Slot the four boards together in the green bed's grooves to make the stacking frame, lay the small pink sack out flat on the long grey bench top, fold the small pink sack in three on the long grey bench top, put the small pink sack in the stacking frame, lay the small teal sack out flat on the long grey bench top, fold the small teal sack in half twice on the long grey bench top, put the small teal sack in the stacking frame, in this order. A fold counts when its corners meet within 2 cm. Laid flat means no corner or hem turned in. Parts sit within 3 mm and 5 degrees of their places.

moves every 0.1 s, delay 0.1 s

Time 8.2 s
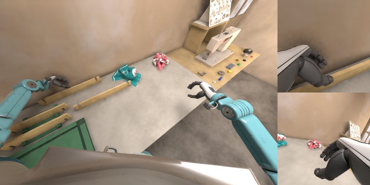C554 R578611334464583543518461591034t515522624i521571625m504571625e611594223 L369630364546583532557500418034t515478625i521429625m504429625e382579260 E505554

hold
Lm500498500
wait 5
Lm500497501
hold
hold
hold
Lm500498500
hold
hold
hold
hold
Lm500498499
hold
hold
hold
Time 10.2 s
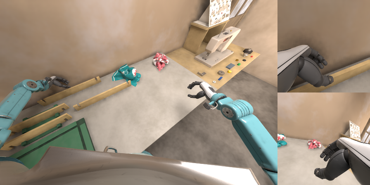C554 R578611334464583542518461591034t515522624i521571625m504571625e611594223 L369630364546583533557500418034t515478625i521429625m504429625e382579260 E505554

E503500
Lm500496501 E518498
E546496
E579492
E610490
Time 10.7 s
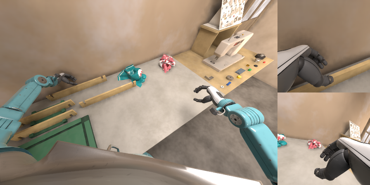C553 R589612324469583546528461588034t515522624i521571625m504571625e609594210 L385630377549583527548500412034t515478625i521429625m504429625e386579273 E512553

E632488
E642487
E639487
E624488
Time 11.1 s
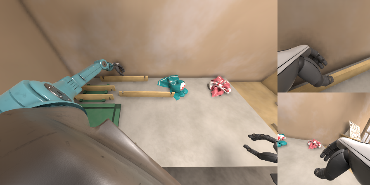C550 R625613262498583556570461560034t515522624i521571625m504571625e581595155 L481631416556583497494500400034t515478625i521429625m504429625e426580327 E544550

L500500501 E598491
E563494
hold
hold
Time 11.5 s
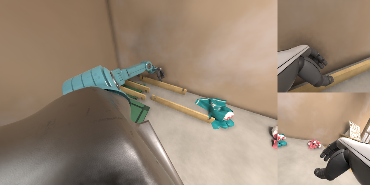C548 R627613210521583552588461527034t515522624i521571625m504571625e544596128 L556632408550583475454500411034t515478625i521429625m504428625e470581349 E567548

hold
hold
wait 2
L500506501
L501513501
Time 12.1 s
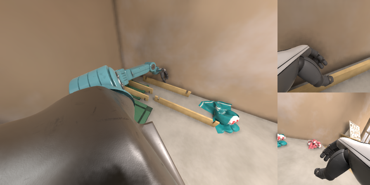C548 R627613206522583551589461525034t515522624i521571625m504571625e542596127 L560632407550583473452501412034t515478625i521429625m504429625e473581349 E569548

L501522501m499497501
L501527502499501500500
L501527501
L501523501
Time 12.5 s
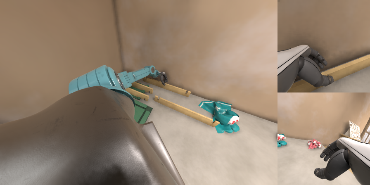C548 R627613206522583551589461524034t515522624i521571625m504571625e542596127 L561641407550582473452500412034t515478625i521429625m504428626e477584348 E569548

L501517501
L501511501m500498500
hold
hold
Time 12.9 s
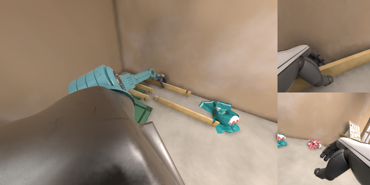C548 R627613206522583551589461524034t515522624i521571625m504571625e542596127 L561647407550582473452500412034t515478625i521429625m504429626e482586346 E569548

hold
Lt500496500i500503500m500503500
Lt500494500i500505500m500506500
Lt500494500i500505500
Lt500494500i500505500m500506500
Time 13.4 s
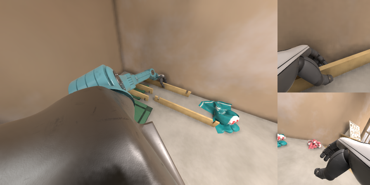C548 R627613206522583551589461525034t515522624i521571625m504571625e542596127 L561647407550582473452500412027t515474625i521432625m504433626e482586345 E569548

Lt500495500i500505500m500506500
Lt500495500i500505500m500506500
Lt500495500i500505500m500506500
Lt500494500i500505500m500506500
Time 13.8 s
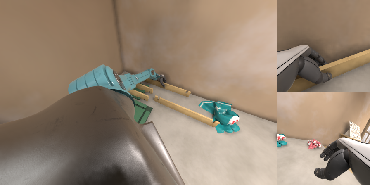C548 R627613206522583551589461525034t515522624i521571625m504571625e542596127 L561647407549582472452500413015t516469625i521438625m504439626e483586345 E569548

Lt499494500i500505500m500506500
Lt499499499i500506500m500502499
Li500506500
Lt501483494i499509496m501507496
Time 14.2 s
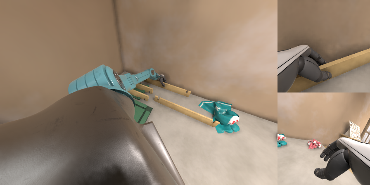C548 R627613206522583551589461525034t515522624i521571625m504571625e542596127 L561647407549582472451500413009t515467625i521443626m504443626e483586346 E569548

Lt504467487i499516492m501511495
Lt506457478i498522487m501514493
Lm500515493
Lt505461479i498524487
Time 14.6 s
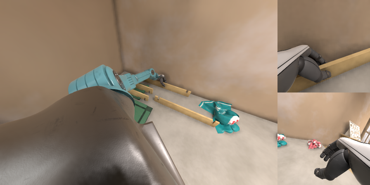C548 R627613206522583551589461525034t515522624i521571625m504571625e542596127 L561647407549583472451500413005t516464624i522444625m505443626e483586345 E569548

Li497524488
hold
hold
L499493500
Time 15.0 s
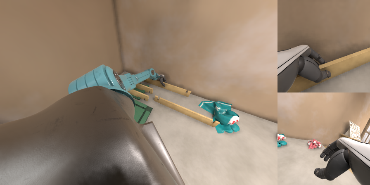C548 R627613206522583551589461525034t515522624i521571625m504571625e542596127 L561647407549582472451500413005t515464624i521443625m500444626e483586345 E569548

L498484498
L496471496
L495462493
L495456492
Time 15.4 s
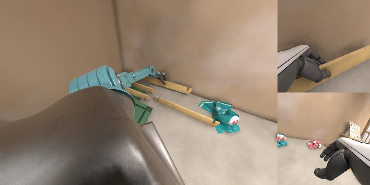C548 R627613206522583551589461525034t515522624i521571625m504571625e542596127 L560639406549583473452500412005t516464624i521443625m500445626e477585347 E569548

L492458491
L479468487501500499500
L466481483502500499500t503462480i499525487m505515492
L458491479502501498500e450493485
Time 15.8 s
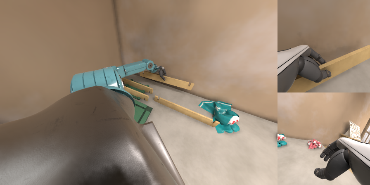C548 R627613206522583551589461525034t515522624i521571625m504571625e541596127 L555624402550583474452501412005t516464624i521443625m500445626e462576350 E569548

L453497479503501498500e452505474
L449501480503500498500m498514493
L449500480503500498500
L449500480503500498500
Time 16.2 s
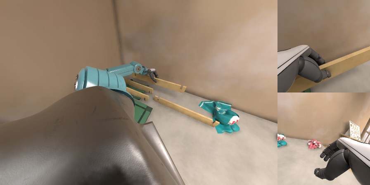C548 R627613206522583551589461525034t515522624i521571625m504571625e542596127 L533622392552582478452507413005t515464624i520444625m508444626e441576341 E569548

L449500480504500498500
L448501480504500498500
L448501480503500498500
L449501480503500498500e476504452
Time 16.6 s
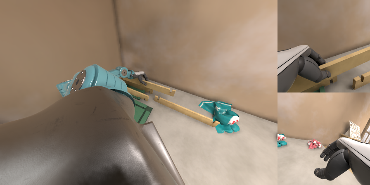C548 R627613206522583551589461525034t515522624i521571625m504571625e542596127 L512622384554582482452513413005t515464624i520443625m506444626e425577324 E569548

L449501479503501498500e484511448
L449501479503501497500
L449502479503500497500
L449502479503500498500t506462480m499515492
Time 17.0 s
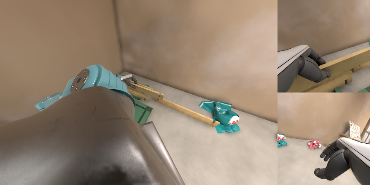C548 R627613206522583551589461525034t515522624i521571625m504571625e542596127 L491622375557581486452519414005t515464624i520443625m506444626e417579303 E569548

L452504480503500498500
L463512485502500498500
L477522491
L489529496501500499500e508511495
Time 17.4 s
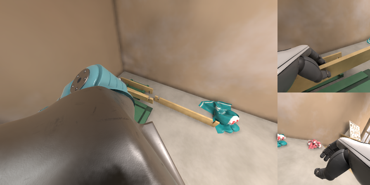C548 R627613206522583551589461525034t515522624i521571625m504571625e542596127 L474625369559580489453523415005t515464624i520443625m507444626e416581287 E569548

L496531498e507510501
L499527499
L500522500
L500515500
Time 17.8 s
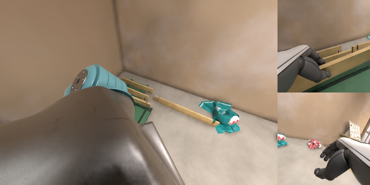C548 R627613206522583551589461525034t515522624i521571625m504571625e542596127 L472636368559580490453524415005t515464624i520443625m507444626e420586286 E569548

L500509500
Lt506461479m498516491
hold
hold
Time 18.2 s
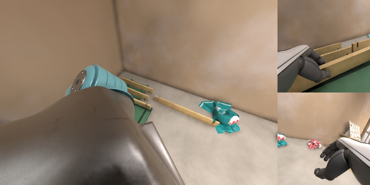C548 R627613206522583551589461525034t515522624i521571625m504571625e542596127 L472640368559580490453524415005t516464624i520444625m509444626e421588286 E569548

L499500499502501501500
L499501497505501502500m496517491
L499503497
L499505499
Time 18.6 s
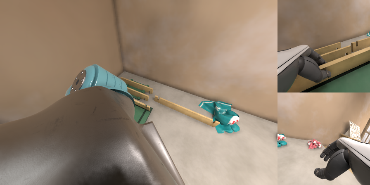C548 R627613206522583551589461525034t515522624i521571625m504571625e542596127 L472640367558581492452526417005t516464624i521444625m508444626e422589285 E569548

L499505500t507461479m500515492
L500505499
L500503498
hold
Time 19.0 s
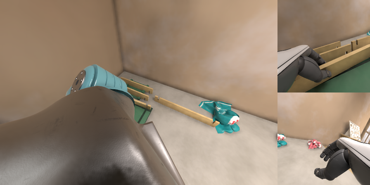C548 R627613206522583551589461525034t515522624i521571625m504571625e542596127 L471642367558581493452527417005t517464625i520443625m508444626e423590285 E569548

L500503499497501502500t505461479m497516491
L501503500494501504500
L502504502491500505500
L502505503490500506500
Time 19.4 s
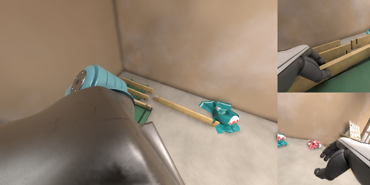C548 R627613206522583551589461525034t515522624i521571625m504571625e542596127 L471642367556582490451523416005t517464625i520444625m508444625e421589286 E569548

L502507503490500506500
L502508502491500506500
L501508500493500504500
L501508499495500503500
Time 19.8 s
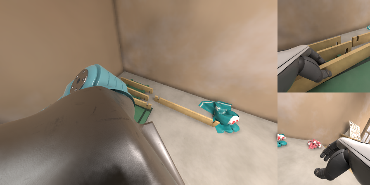C548 R627613206522583551589461524034t515522624i521571625m504571625e542596128 L472643369549584479450508414005t518464625i520444625m508444625e418584294 E569548

L500508499
hold
hold
L500506498
L500503498
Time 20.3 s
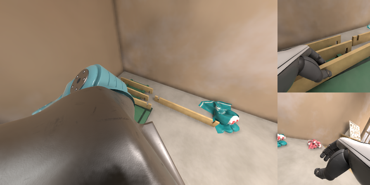C548 R627613206522583551589461524034t515522624i521571625m504571625e542596128 L472643369549584476450505414005t518464625i520444625m508444625e417582296 E569548

L500499498500500500500
L499496497502500499500
L498494496507500496500
L498494496512500494500
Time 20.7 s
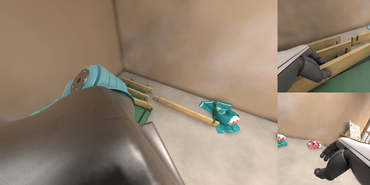C548 R627613206522583551589461525034t515522624i521571625m504571625e542596127 L472642368549584478449507414005t518464625i520444625m508445625e417582294 E569548

L498497496512500493500
L498498497509500494500
L499498498506500496500
L500498498504500498500
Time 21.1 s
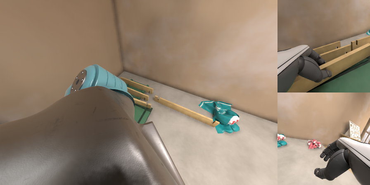C548 R627613206522583551589461525034t515522624i521571625m504571625e542596127 L471640367557582491451525416005t518464625i520444625m508445625e421588286 E569548

L500499499
hold
hold
L499500501501503500500
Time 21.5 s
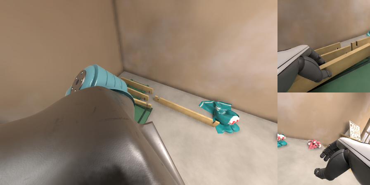C548 R627613206522583551589461525034t515522624i521571625m504571625e542596127 L472640367558582493451527417005t518464625i520444625m508445625e422589284 E569548

L499500501502506500500
L500502501502506500500
L500505501501505500500
L500506501
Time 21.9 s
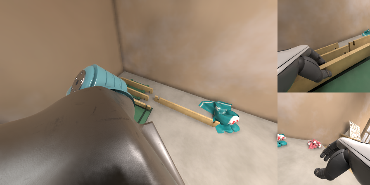C548 R627613206522583551589461525034t515522624i521571625m504571625e542596127 L471641367557582491446529421005t518464625i520444625m508445625e423590287 E569548

L500505500
L499504499
L499502498
L500501499498500502500
